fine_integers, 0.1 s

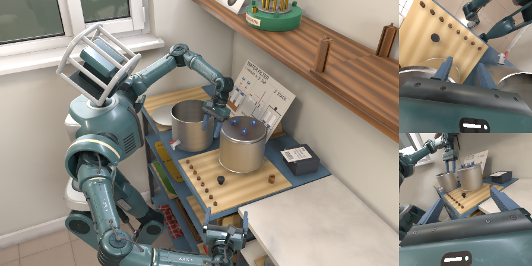R 490 -279 175, 9 100 0, 100 -9 0, 109. L 417 156 193, -24 -22 -94, -77 64 4, 58. Base. Camera 447 -1115 1108, -5 81 -59, 100 6 0
48953,-27874,17509,-12772,-11638,-12706,10890,41672,15567,19312,12024,-25485,1429,5834,0,0,0

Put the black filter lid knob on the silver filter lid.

48953,-27876,17507,-12771,-11636,-12707,10890,43269,10564,16152,13126,-26261,867,5434,10,5,-2
